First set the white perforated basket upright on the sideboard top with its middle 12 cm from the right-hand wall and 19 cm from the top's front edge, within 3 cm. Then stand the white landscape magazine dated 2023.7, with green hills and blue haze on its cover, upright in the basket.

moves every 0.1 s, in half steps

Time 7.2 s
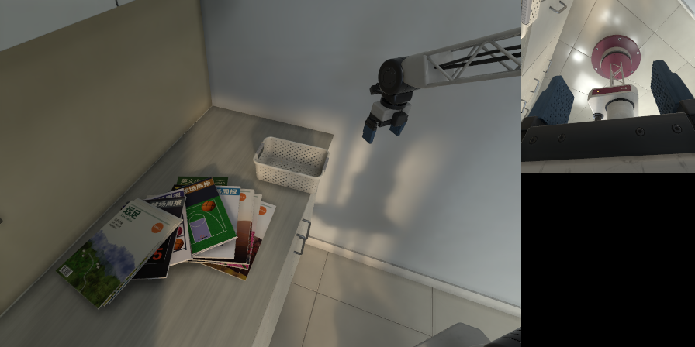C544 R593638435500600500592500538094e640514305

R500500500500500500496
R486502499500494500500
R466506497502486500489
R439512496502478498500
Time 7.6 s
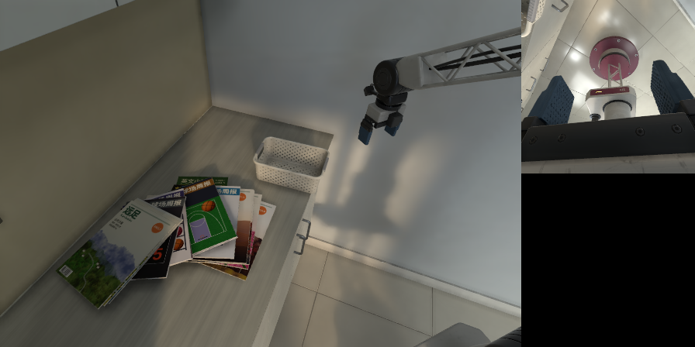C544 R588638434500600501589499545090e639514305

R417516496502470498481
R405518495502464498500
R403518495504464498493
R403518495504464498500
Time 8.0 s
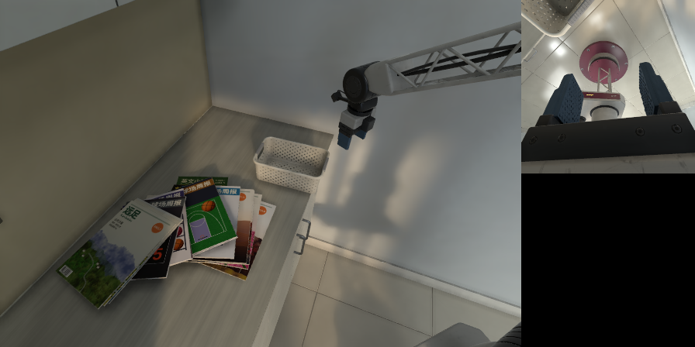C544 R568642433502600503575496566068e634515311

R403518493504464498493
R405518493504462498500
R403518495502462498492
R403516495502464498500
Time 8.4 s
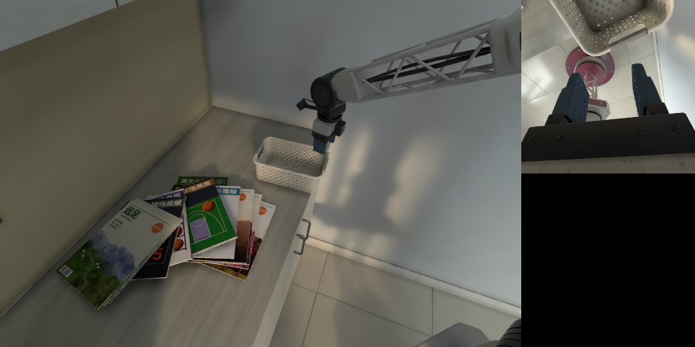C544 R547646432503600506554493584053e626517318

R405518495504464498497
R419514495504470500500
R437512496502478500500
R462506498500486500500
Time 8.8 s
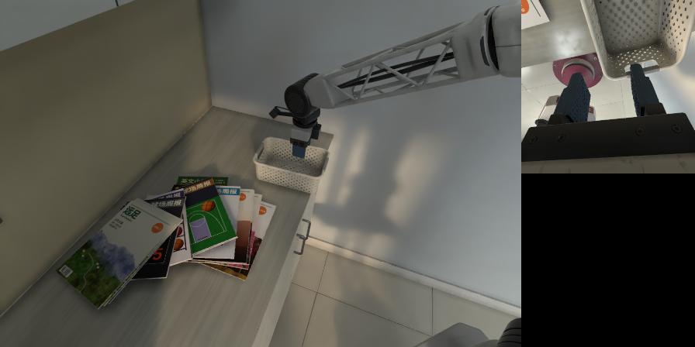C544 R532649431503600508536491593050e618520323

R486504499500494500500
hold
hold
R488522503500500500497
R474548506500500500493
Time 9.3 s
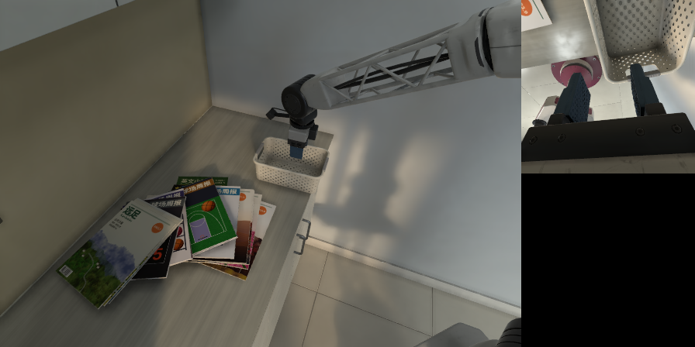C544 R530650431503600509535491593050e615521325

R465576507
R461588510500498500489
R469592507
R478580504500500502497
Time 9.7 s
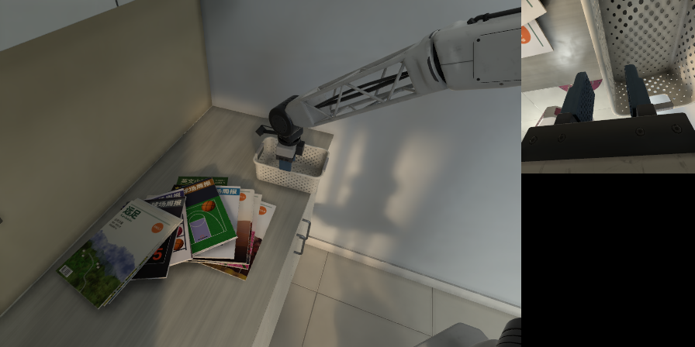C544 R522668433504600508534491594039e605526335

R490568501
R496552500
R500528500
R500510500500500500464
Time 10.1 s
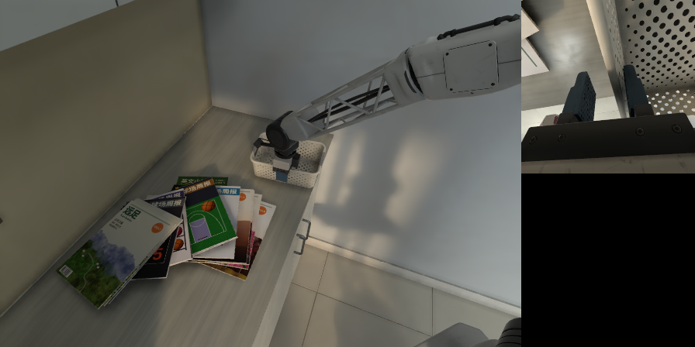C544 R521679433503600508534491594036e600530339

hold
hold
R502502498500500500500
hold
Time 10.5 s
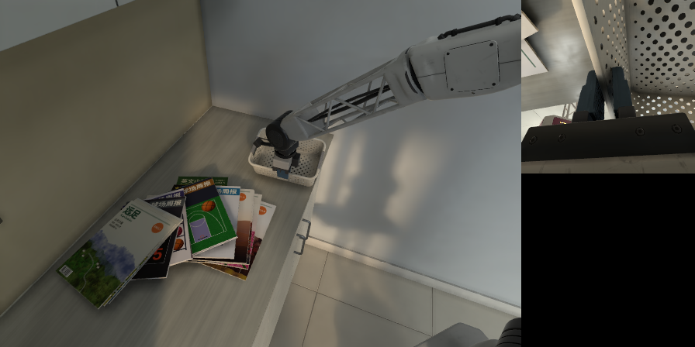C544 R521678434503599510534490593013e601530339

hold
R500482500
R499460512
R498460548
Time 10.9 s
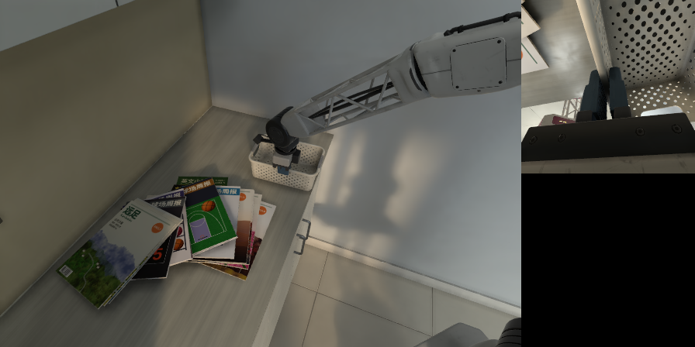C544 R521674435503599510534490593007e602529338

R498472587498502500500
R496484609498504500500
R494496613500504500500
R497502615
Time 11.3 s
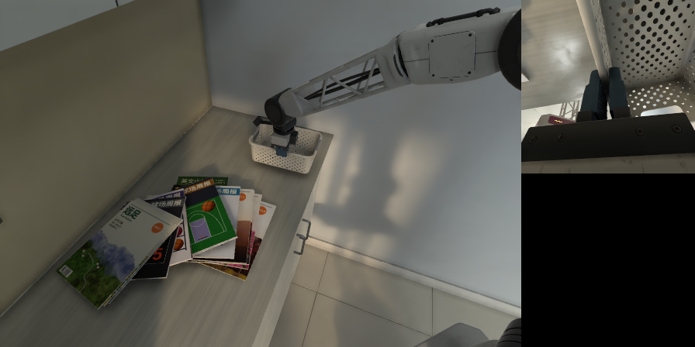C544 R520671456504600508536492593007e598533350

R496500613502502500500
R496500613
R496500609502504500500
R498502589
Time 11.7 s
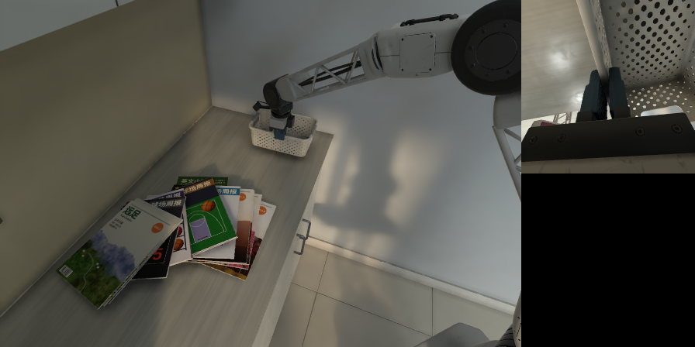C544 R520671480504600508538492592007e594542365

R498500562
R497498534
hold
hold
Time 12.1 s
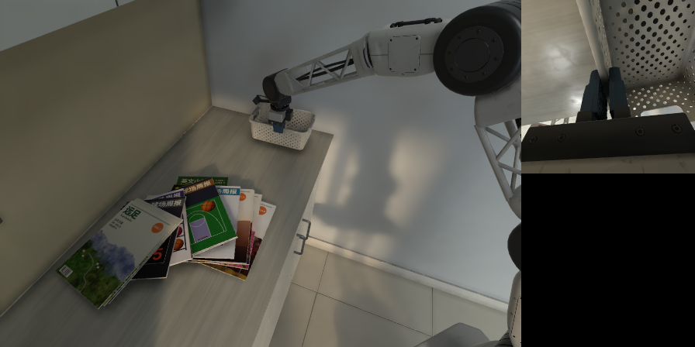C544 R519671488504600508538491592007e592545370

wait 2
R500500500
R508504497502500500500
R518510494504500500500
R522514494
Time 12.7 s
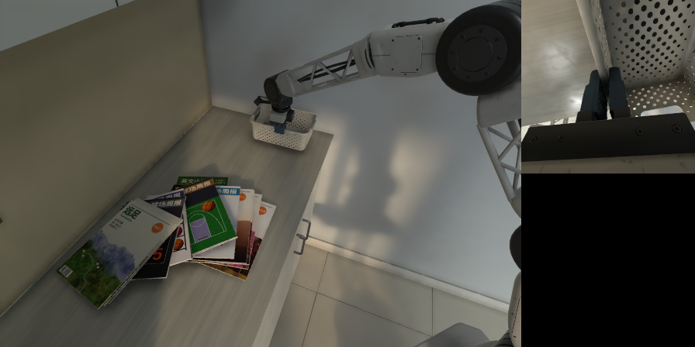C544 R521672488504599509538490592007e593544370

R518518494
R510516495502500500500
R504508498
hold
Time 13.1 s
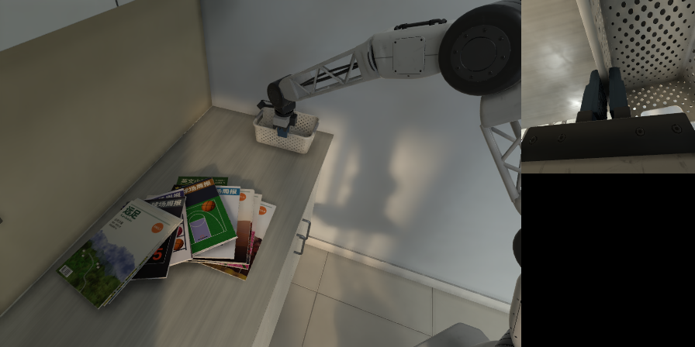C544 R523675487504599510538489592007e594544369

hold
hold
R500502502500500502514
hold
hold
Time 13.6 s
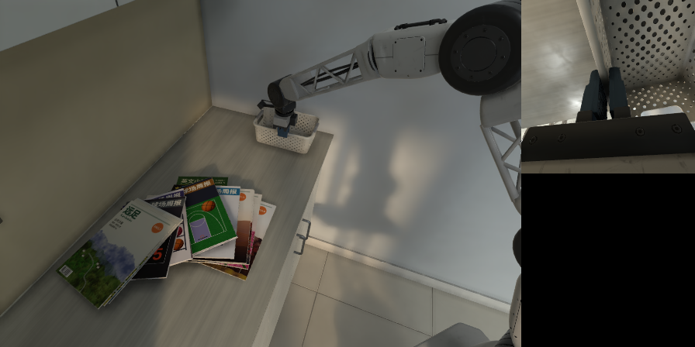C544 R523675487504599510538490592007e594544370

hold
hold
R500498500
hold
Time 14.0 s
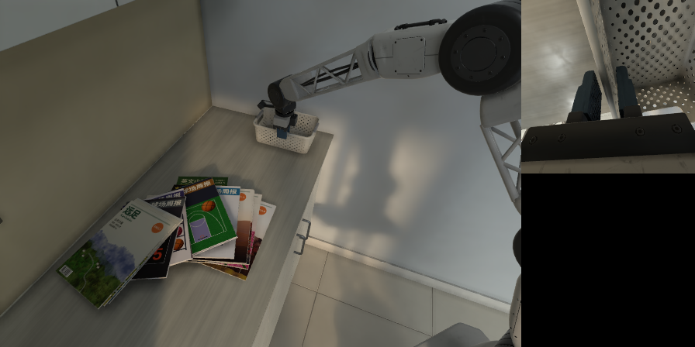C544 R523676487503599510538489592021e594544369

hold
hold
R498476496500500500506
R497450492500500500517
R488424483
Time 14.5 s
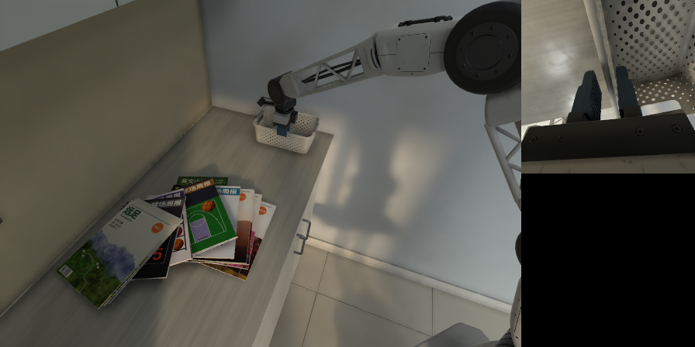C544 R523670486503599510538489592021e595542367

R479418470496500500523
R459436448492502501500
R441468429488504503512
R432492420488504503500
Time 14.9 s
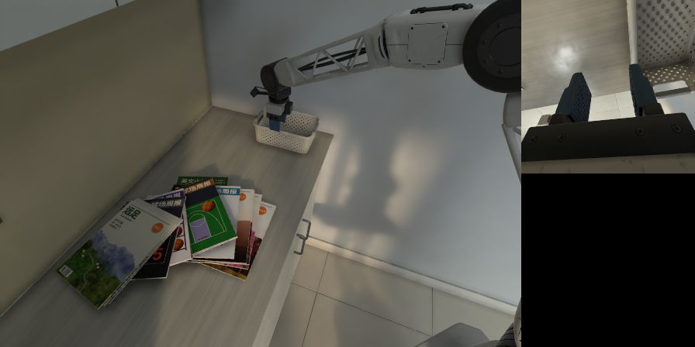C544 R515657476502600506540494592047e595537359

R430500416486504503504
R428504414486504503500
R428504416486506503503
R430504416486506503500
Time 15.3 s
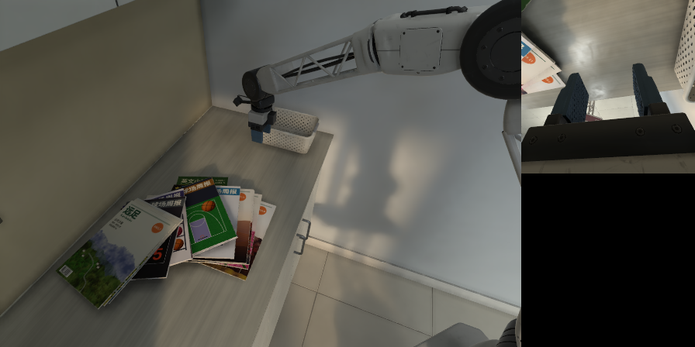C544 R500658458500600496543503590054e590537354

R430502416486504505504
R430502416486504505500
R430502416486504503503
R428504416486504503500
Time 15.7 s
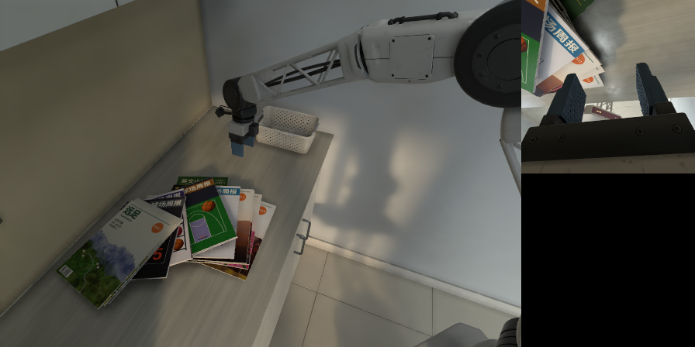C544 R484658440497599487546513588061e585537349

R428502416486504505504
R430502416486504505500
R430502416486504503504
R430504416486506503500
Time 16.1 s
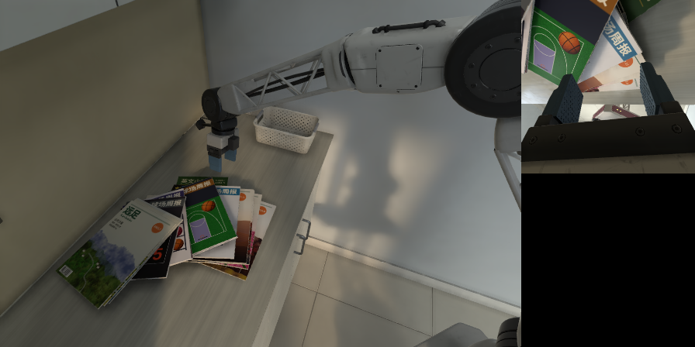C544 R469658422494597478548523585069e579538344

R428502416486506503503
R428502416486504505500
R428502418486504505504
R430502418486504503500
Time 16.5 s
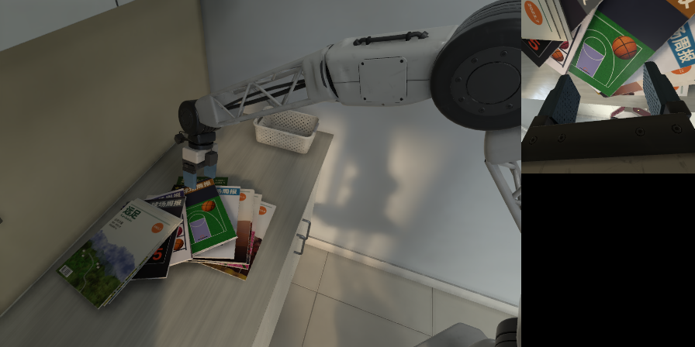C544 R454659404490594469550532580076e573539340

R430502416486504503503
R428502416486506505500
R428502416486506505504
R430500418486504503500
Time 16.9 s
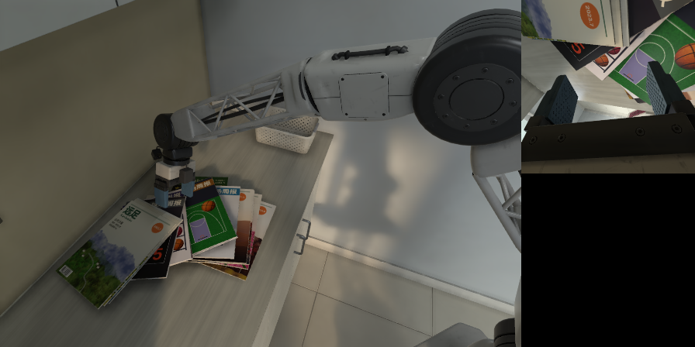C544 R440659388487591461552540576083e565542336

R433500422486504503500
R446500437490504505500
R462502455492502503500
R480500478
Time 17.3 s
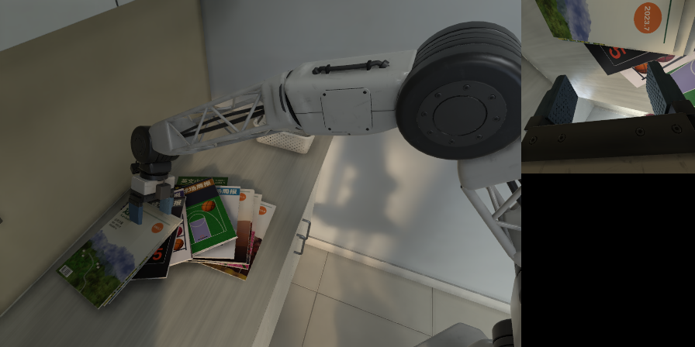C544 R427659372484587454553547571083e559544333

hold
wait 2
R500500500
hold
R488504497498502502500
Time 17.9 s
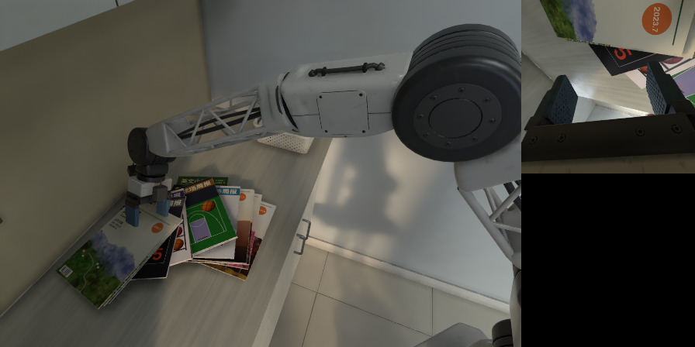C544 R426659371484587453553548570083e559545332

R465512491493502507500
R438522484487502509496
R416530478481502512500
R401534473477504514493
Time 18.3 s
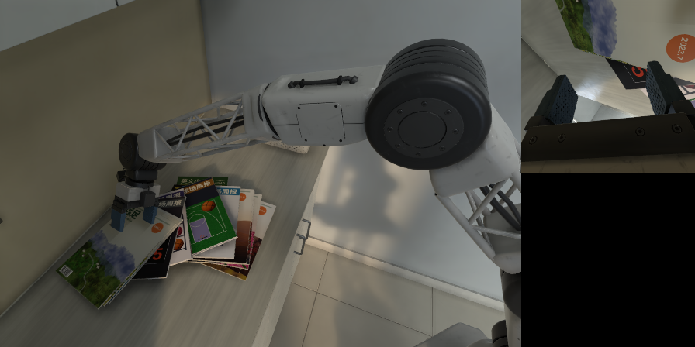C544 R416662368479582448551555566083e551551335

R397536473475504516500e426558521
R407540476477504516500
R428546483483504514500
R455546488489504509500
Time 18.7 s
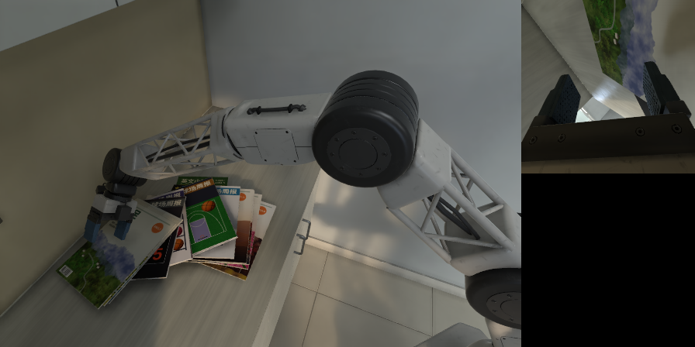C544 R396671363470570436546570555076e536564339

R482542496494502505500
R506528503
R531506513
R552494519
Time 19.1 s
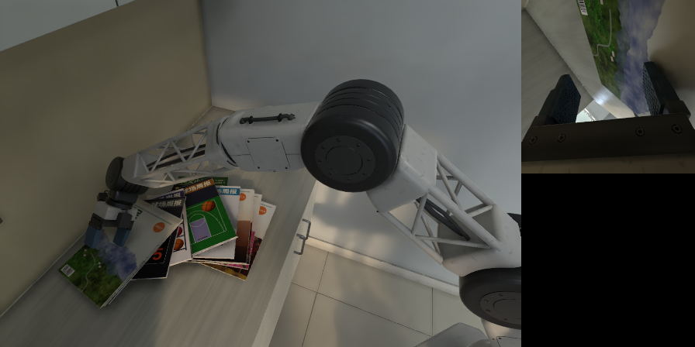C544 R395677363467567434544573552076e535566340

R566494524
R571492526
R573490527
R573490525
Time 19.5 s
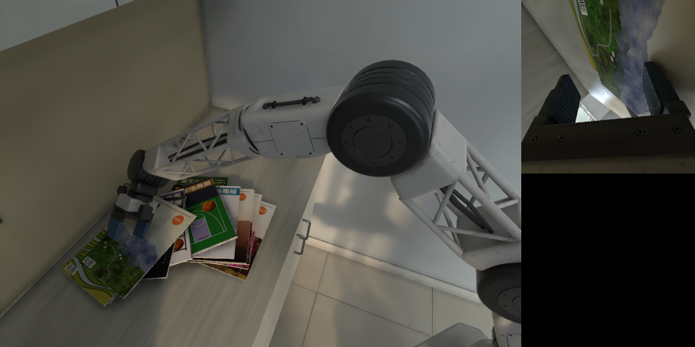C544 R409675368466567434544573551076e544559341

R571492528
R567492526
R556494521
R540486516
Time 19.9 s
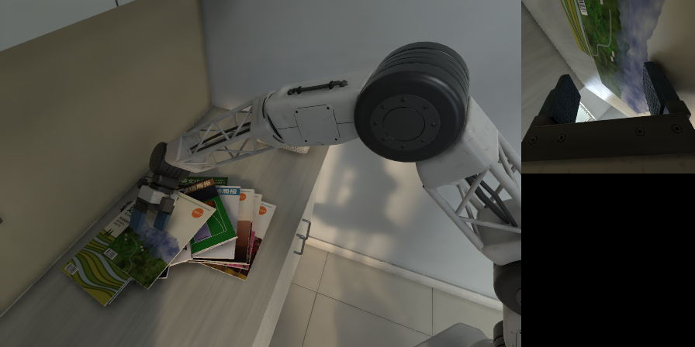C544 R422673373466567434544573551076e553553342

R521470514498500500500
R518462524492500505500
R534470545485502509500
R552484563477504514500
